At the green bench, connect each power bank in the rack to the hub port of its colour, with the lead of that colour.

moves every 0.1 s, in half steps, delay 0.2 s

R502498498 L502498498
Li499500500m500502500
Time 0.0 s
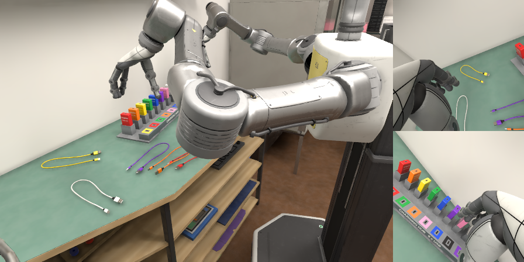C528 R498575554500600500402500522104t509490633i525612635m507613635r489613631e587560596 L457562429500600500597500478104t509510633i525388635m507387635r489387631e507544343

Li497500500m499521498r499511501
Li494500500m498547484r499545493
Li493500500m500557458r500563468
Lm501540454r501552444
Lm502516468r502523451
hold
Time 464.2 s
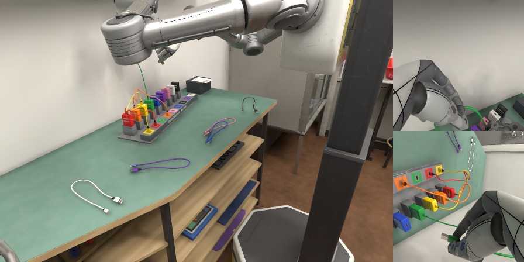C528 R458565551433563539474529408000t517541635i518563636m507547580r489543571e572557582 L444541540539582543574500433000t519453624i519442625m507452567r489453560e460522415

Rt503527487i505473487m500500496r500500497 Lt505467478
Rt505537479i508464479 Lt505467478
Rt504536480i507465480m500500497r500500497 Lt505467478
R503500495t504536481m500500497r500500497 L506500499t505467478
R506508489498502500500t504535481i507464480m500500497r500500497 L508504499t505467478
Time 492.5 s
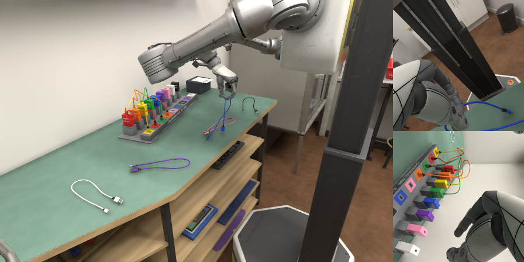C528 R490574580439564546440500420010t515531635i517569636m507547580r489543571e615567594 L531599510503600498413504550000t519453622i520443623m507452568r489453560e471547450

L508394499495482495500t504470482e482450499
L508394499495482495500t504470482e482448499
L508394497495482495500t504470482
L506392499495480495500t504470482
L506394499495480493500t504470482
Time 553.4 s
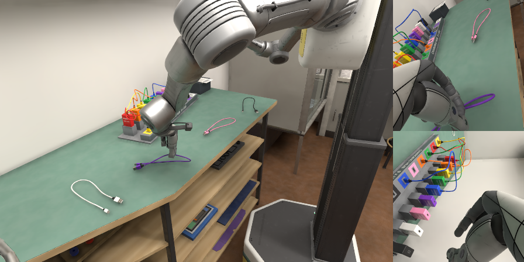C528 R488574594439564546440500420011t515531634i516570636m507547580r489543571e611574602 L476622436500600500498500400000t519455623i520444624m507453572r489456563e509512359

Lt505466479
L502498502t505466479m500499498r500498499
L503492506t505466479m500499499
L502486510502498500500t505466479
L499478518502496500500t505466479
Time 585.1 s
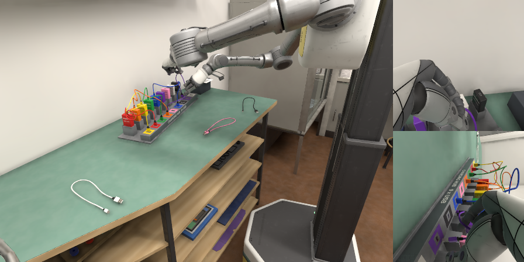C528 R484619586432568528462500408022t514525634i516582634m507547581r489544571e613580596 L473591580526582551589500454000t519454623i520444624m507451568r489453560e496537454

R517492495i501498501 L498488498t505466479e497484507
R531488493i501496501 L495478497t505467479
R541482491i501496501 L493470497t505467479
R549478488i500496500 L487462496t505466479
R552474481t500502500i500499500 L483454497t505466479
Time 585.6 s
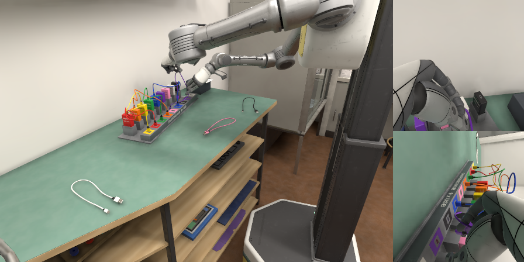C528 R489617585432568528461500408023t514525634i516581635m507547580r489544571e617580596 L472588580526582551589500454000t519454623i520445624m507451568r489453560e495534455

R542462473502500502500t501505500i500496500 L481450497t505466479
R529452465503502504500i500495500e519514483 L479444497t505466479
R511440454503504506500t501505500i500495500 L479444495t505466479
R497432446503504508500i500494500 L479444495t505466479e493452505
R485428444503504508500t500503499i500496499 L479444497t505466479
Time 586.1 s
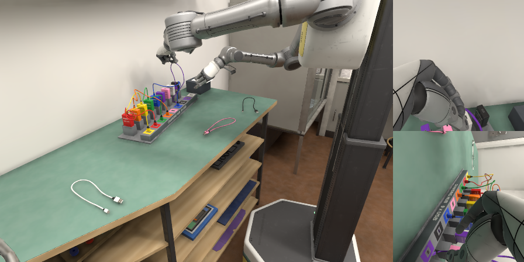C528 R499609580432567529461500408016t515529634i516576636m507547580r489544571e628581595 L468577580526582551589500454000t519454623i520444624m507451568r489453560e492525454

R473428448505504507500t501513496i502486496m500500497r500500498 L480444499t505466479
R461432458506504509500t500499500i500499500m500501500r501500500 L479444497t505466479
R448438466503504508500t500506499i501493499m500500499r500500499e425510476 L479444497t505466479
R435444476503504506500t500511496i501488496m500500497r500500497e415502477 L483448497t505466479
R424444482503504508500t499496501i499503501m500500501r500500501 L486452498t505466479
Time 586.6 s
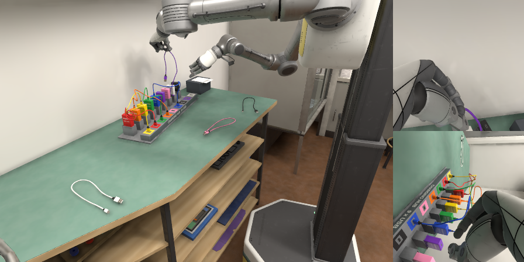C528 R492588566428560535457501410004t516536633i517566634m507547579r490544571e618587588 L461561580526582551589500454000t519454623i520444624m507451568r489453560e490513455

R420444485503504508500 L488460498t505466479
R425448486503504506500 L491470497t505466479
R433452487503502506500 L493476497t505466479
R443460487503502506500 L497484496t505466479e501486508
R460470490 Lt505466479
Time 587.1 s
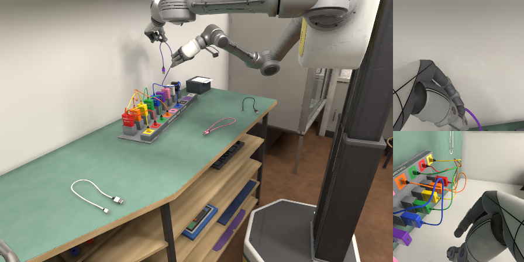C528 R471574562427556539453501411009t516532634i516569635m507547580r490543572e594584584 L456550580526582551589500454000t519454623i520444624m507451568r489453560e490505456

R477478494501500504500 Lt505466479
R489488496 Lt505466479
Lt505466479
Lt505466479
Lt505466479
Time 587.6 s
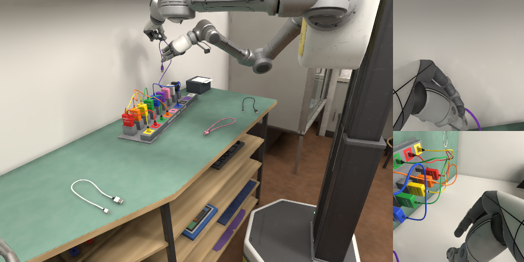C528 R462568561425553540453500412010t515532634i516569635m507547580r490544572e584580582 L456549580526582551589500454000t519454623i520444624m507451568r489453560e490503456

Lt505466479
Lt505466479
L501498496t505466479
L501498494t505466479
Lt505466479
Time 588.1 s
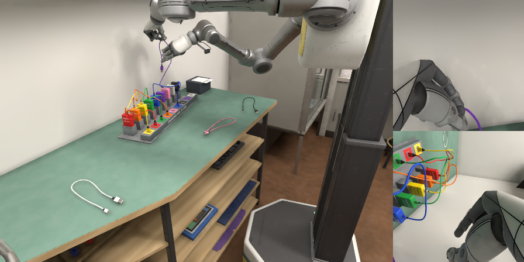C528 R462568561425553540453500412010t515532634i516569635m507547580r490544572e584580582 L456549580526582551589500454000t519454623i520444624m507451568r489453560e490503456

Lt505466479
Lt505466479
Lt505466479
Lt505466479
Lt505466479
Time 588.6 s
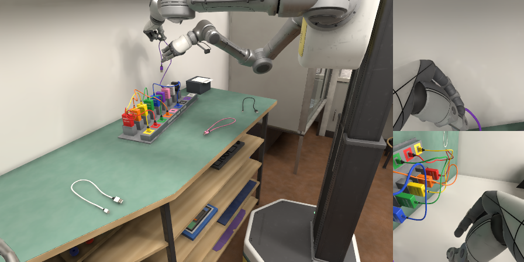C528 R462568561425553540453500412010t515532634i516569635m507547580r490544572e584580582 L456549580526582551589500454000t519454623i520444624m507451568r489453560e490503456

Lt505466479
Lt505466479
Lt505466479
R502500500 Lt505466479
R505504505501494504500 Lt505466479
R507508515501486508500 Lt505466479
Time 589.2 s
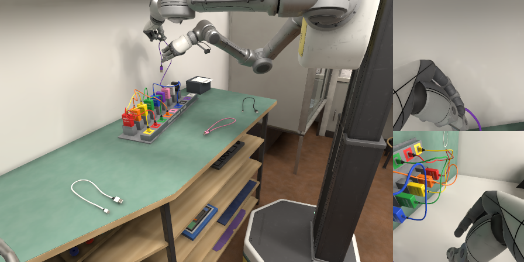C528 R462568561425553540453500412010t515532634i516569635m507547580r490544572e584580582 L456549580526582551589500454000t519454623i520444624m507451568r489453560e490503456

R510512527504478512500 Lt505466479
R512518535504472513500e542474560 Lt505466479
R512522539505470515500 Lt505466479
R512520539503468518500 Lt505466479
R512520539503466518500 Lt505466479
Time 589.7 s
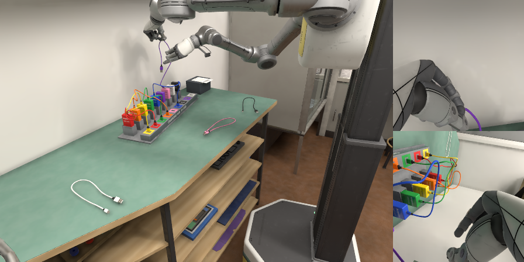C528 R464572567415545527470499405010t515532634i516569635m507547580r490544572e592577592 L456549580526582551589500454000t519454623i520444624m507451568r489453560e490503456

R510520539505470515500 Lt505466479
R504518538504474513500e501444542 Lt505466479
R494516525502478510500e484476513 Lt505466479
R481510509501486506500e468498491 Lt505466479
R470510503501492504500e461506482 Lt505466479
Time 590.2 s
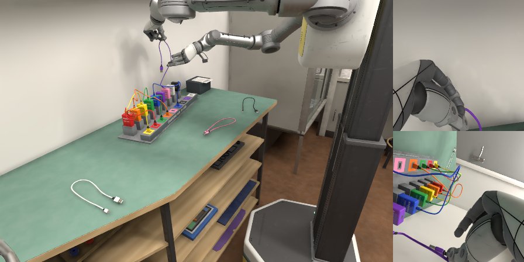C528 R465578577405530504496500400010t515532634i516569635m507547580r490544572e600561610 L456549580526582551589500454000t519454623i520444624m507451568r489453560e490503456

R465508498e456504479 Lt505466479
R471506497e463504482 Lt505466479
R479504497 Lt505466479
R489502498 Lt505466479
Lt505466479
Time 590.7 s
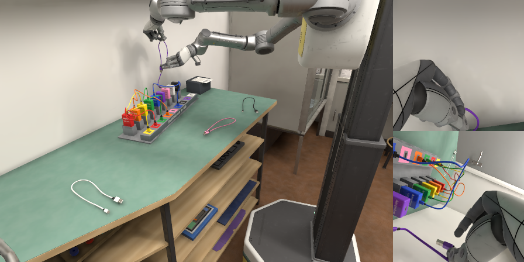C528 R457581578404528499501500400010t515532634i516569635m507547580r490544572e592562606 L456549580526582551589500454000t519454623i520444624m507451568r489453560e490503456

Lt505466479
Lt505466479
Lt505466479
Lt505466479
R500498498 Lt505466479
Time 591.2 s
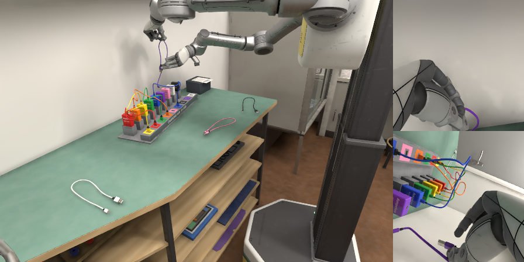C528 R456581578404528499501500400010t515532634i516569635m507547580r490544572e591562606 L456549580526582551589500454000t519454623i520444624m507451568r489453560e490503456

R498498500500500498500 Lt505466479
R494498503499500496500 Lt505466479
R492498503499500496500 Lt505466479
R492498503499500496500 Lt505466479
R494498501 Lt505466479
